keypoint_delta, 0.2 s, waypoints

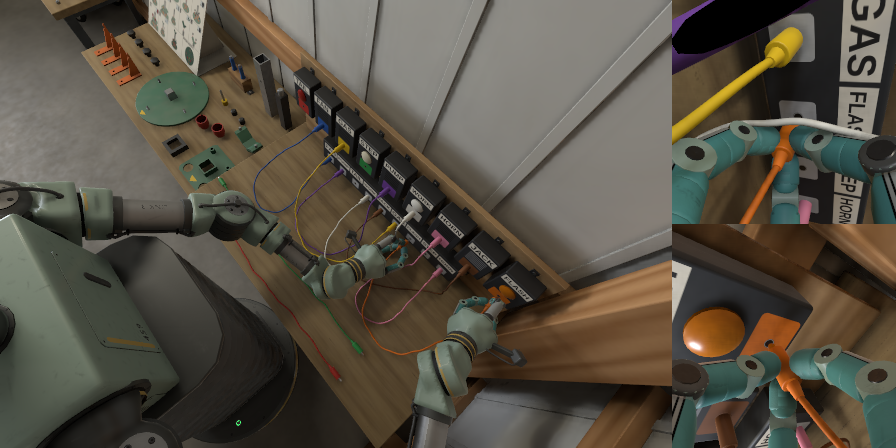R 353 725 131, 67 47 57, -36 88 -30, 8, tips 0 -11 143, 11 7 144, -10 5 145. L 195 848 312, 81 30 50, 0 -85 52, 7, tips 0 13 145, 10 -6 145, -10 -5 145. Base. Camera 894, 2 91 41, 100 -2 0

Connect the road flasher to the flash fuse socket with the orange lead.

R508501507506483506495512496t500521486i466485472m535486470 L508497510501485509500521486t500473482i467519471m532517472 B500500500
